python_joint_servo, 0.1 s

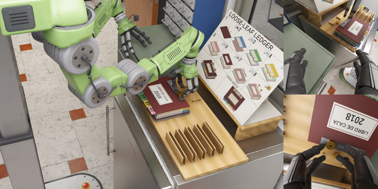R joints -20 18 47 39 47 -130 -42, 572 -13 88, 0 0 -100, -33 94 0, 30, tips 18 -23 146, 18 23 146, -18 22 146, -18 -23 146. L joints 39 -3 37 77 109 -146 77, 489 300 120, 35 -63 -69, -81 -58 12, 126, tips 18 74 147, 18 -74 147, -18 -74 147, -18 74 147. Torso joints 771. Base. Camera -52 -977 1015, 31 69 -65, 93 -37 5
right.servo_j([-0.358, 0.307, 0.812, 0.684, 0.818, -2.264, -0.731])
right.gripper.move(0.030)
right.move_thumb(0.018, -0.023, 0.146)
right.move_index(0.018, 0.023, 0.146)
right.move_middle(-0.018, 0.022, 0.146)
right.move_ring(-0.018, -0.023, 0.146)
left.servo_j([0.685, -0.053, 0.642, 1.349, 1.895, -2.549, 1.345])
left.gripper.move(0.126)
left.move_thumb(0.018, 0.074, 0.147)
left.move_index(0.018, -0.074, 0.147)
left.move_middle(-0.018, -0.074, 0.147)
left.move_ring(-0.018, 0.074, 0.147)
torso.move(0.771)
base.move(0.000, 0.000, 0.000)

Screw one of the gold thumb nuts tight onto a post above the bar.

right.servo_j([-0.372, 0.310, 0.766, 0.749, 0.847, -2.299, -1.173])
right.gripper.move(0.029)
right.move_middle(-0.018, 0.023, 0.146)
